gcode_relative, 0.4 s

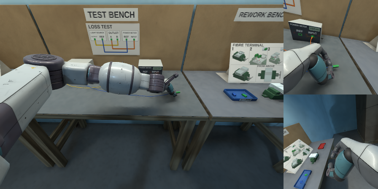R 759 -402 284, 70 33 -64, 43 -90 0, 9, tips 24 37 133, 26 79 135, 9 54 92. L 897 160 21, 41 -54 -74, -79 -61 1, 0, tips 25 -47 133, 28 -67 136, 9 -55 82. Base. Camera 254 44 447, 71 40 -58, 49 -87 0

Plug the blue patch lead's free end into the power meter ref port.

T1 G91 G1 X0.0 Y0.0 Z0.0 A0.0 B0.0 C0.0 S9.2
T2 G91 G1 X0.1 Y28.9 Z24.4 A0.2 B0.8 C14.4 S0.1
T2 M100 (thumb) -0.1 -1.5 -0.8
T2 M100 (index) -0.1 2.5 -0.7
T2 M100 (middle) 0.0 -0.4 -1.4
